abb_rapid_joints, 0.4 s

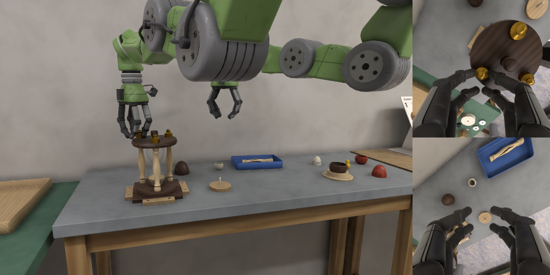R joints -2 15 72 25 120 148 -93, 592 -175 227, 0 1 -100, -82 -58 0, 32, tips 19 -24 146, 18 24 146, -18 24 146, -18 -23 146. L joints -6 34 62 1 40 -119 59, 645 136 187, 0 0 -100, -98 -22 0, 19, tips 18 18 146, 18 -17 146, -18 -10 144, -18 9 144. Torso joints 821. Base. Camera -131 440 334, 79 -58 -20, -60 -80 -1
T_ROB_R: MoveAbsJ [-2.4,15.3,72.4,25.4,120.0,148.4,-93.2], vmax, fine, tool0;
T_ROB_R: g_MoveTo 32.2;
T_ROB_R: Set_thumb [18.5,-23.9,146.3];
T_ROB_R: Set_index [18.4,24.3,146.0];
T_ROB_R: Set_middle [-18.4,23.5,146.4];
T_ROB_R: Set_ring [-18.4,-23.4,146.3];
T_ROB_L: MoveAbsJ [-6.4,33.8,61.9,1.1,40.2,-119.2,59.3], vmax, fine, tool0;
T_ROB_L: g_MoveTo 19.1;
T_ROB_L: Set_thumb [18.2,18.1,146.3];
T_ROB_L: Set_index [18.4,-17.0,146.2];
T_ROB_L: Set_middle [-18.4,-10.0,144.4];
T_ROB_L: Set_ring [-18.4,8.7,144.5];
Set_torso [821.2];
Set_base [0.0,0.0,0.0];

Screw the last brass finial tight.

T_ROB_R: g_MoveTo 32.3;
T_ROB_R: Set_thumb [18.5,-24.6,146.4];
T_ROB_R: Set_index [18.4,24.2,146.0];
T_ROB_R: Set_middle [-18.4,23.0,146.3];
T_ROB_R: Set_ring [-18.4,-23.5,146.2];
T_ROB_L: MoveAbsJ [-6.3,33.6,62.2,1.1,40.3,-119.2,59.2], vmax, fine, tool0;
T_ROB_L: g_MoveTo 3.2;
T_ROB_L: Set_thumb [18.1,7.2,142.4];
T_ROB_L: Set_index [18.4,-1.9,141.1];
T_ROB_L: Set_middle [-18.4,-2.6,140.8];
T_ROB_L: Set_ring [-18.4,1.8,141.4];
